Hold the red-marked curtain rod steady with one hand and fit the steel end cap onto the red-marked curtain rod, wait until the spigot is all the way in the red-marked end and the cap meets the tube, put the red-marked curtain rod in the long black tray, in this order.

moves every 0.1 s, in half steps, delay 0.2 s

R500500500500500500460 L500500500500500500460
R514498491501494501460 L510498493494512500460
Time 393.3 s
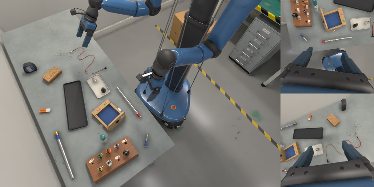C561 R421684437454580463451512586094e523657482 L514684357472596491469500595094e593656404

R535494478503486503460 L523494478486530498460
R557490463506476503500 L541490462476550496460
R576484448509468505460 L557488452467568494467
R588484440507464507472 L567486447461576488500
R588484440506462508500 L568486446461578485500
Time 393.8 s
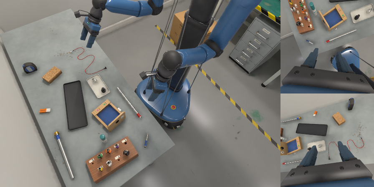C561 R433682429458581459437506577054e528657485 L522683350471594485506517598044e597656406

R586484441504460507500 L567486447461578483500
R586486441506460506500 L568486449460578478500
R586486441504462507500 L571486451460576476500
R588484440503462508500 L572486453461576471500
R589484438503460508500 L574486454461574468500
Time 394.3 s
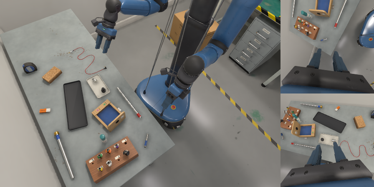C561 R457678413468581450413496549040e534656491 L541679335471591472572540556040e603657410

R590484440503460508500 L575484456462572467500
R589486441502462507500 L577486460464572463500
R588484440500462508500 L575486461465572458500
R588484440500460508500 L577484463468570456500
R588484440500460508500 L578484464468568453500
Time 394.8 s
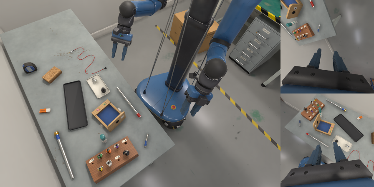C561 R485673395482580443402486511040e530656494 L565674323477588458596513474040e606657414

R588484440497462509500 L578486467469568451500
R588484440497462509500 L580484468473566450500
R590484440496462510500 L580482471476564447500
R590484440496462510500 L580484474476564444500
R588484440496462510500 L580486477479564441500
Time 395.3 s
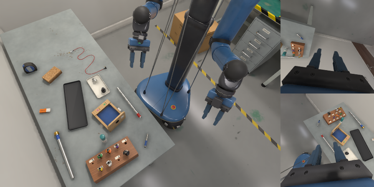C561 R507670380495578438405477479040e525657488 L585670315486584448562466429040e606657416

R588482440496462510500 L580484477483562440500
R589482438493464510500 L580482479486560437500
R588482440493464510500 L579482481488558437500
R589482441493462510500 L579484484493558435500
R589484441493464510500 L579484487494556434500
